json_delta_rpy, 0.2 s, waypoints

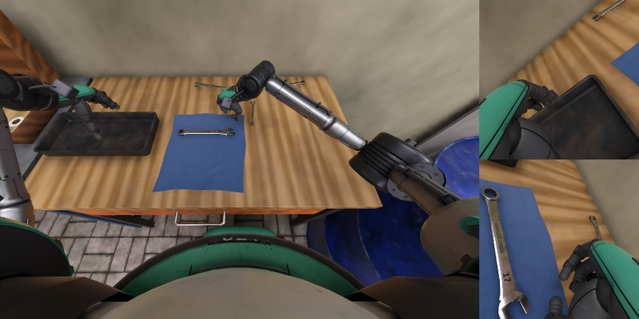R 550 36 841, 1 0 -100, 68 73 0, 12, tips 18 28 106, 18 66 108, 6 44 74, -10 40 66, -21 39 59. L 448 390 929, 0 0 -100, -100 0 0, 96, tips 15 12 123, 21 -106 124, 4 -106 125, -13 -107 122, -28 -104 102. Base. Head 0 54. Camera 121 0 1284, 48 0 -88, 0 -100 0

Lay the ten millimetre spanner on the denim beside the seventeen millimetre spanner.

{"right": {"position": {"x": 13.8, "y": -22.5, "z": 1.0}, "rotation": {"roll": 0.0, "pitch": 0.0, "yaw": 8.7}, "grip": 0.13, "thumb": {"thumb_x": -0.1, "thumb_y": 0.0, "thumb_z": 0.0}, "index": {"index_x": -0.7, "index_y": -0.1, "index_z": -0.1}, "middle": {"middle_x": 0.0, "middle_y": 0.2, "middle_z": -0.4}, "ring": {"ring_x": -0.1, "ring_y": -0.1, "ring_z": -0.4}, "little": {"little_x": 0.2, "little_y": 0.0, "little_z": 0.0}}, "left": {"position": {"x": 0.0, "y": 0.0, "z": 0.3}}, "base": {"forward": 0.1, "left": -0.1, "turn_left": 0.0}}
